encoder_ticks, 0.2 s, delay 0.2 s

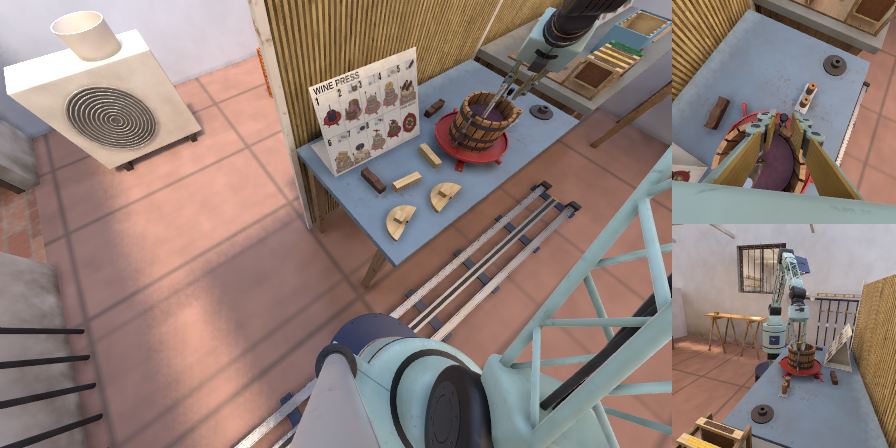R joints -8 38 95 -12 19 21, 994 107 958, 47 0 -88, -5 -100 -2, 29. Torso joints 37. Base. Head 31 64. Camera 33 242 1445, 38 23 -90, 51 -86 0
1961,2485,3128,1916,2265,2287,29,37,0,0,2048,2399,2774

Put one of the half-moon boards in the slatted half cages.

1955,2447,3106,1921,2331,2292,33,37,0,0,2048,2399,2773
